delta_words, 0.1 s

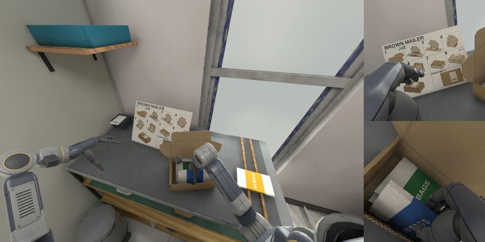R 68 605 318, 2 95 -31, -7 31 95, 9, tips 16 37 123, 21 60 125, 4 60 125, -13 61 121, -28 88 109. L -308 431 321, 50 85 16, -24 31 -92, 96, tips 15 12 123, 21 -106 124, 4 -106 125, -12 -107 121, -28 -105 102. Base. Camera 1510, 0 62 79, 100 0 0

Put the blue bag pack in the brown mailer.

R left 1 up 10 away 4 tipaway 0 close 9t501509497i499494498m500498499r500500500l500501499 L right 0 tipaway 0t500500500i500500500m500500500r500500500l500501500 B500500500
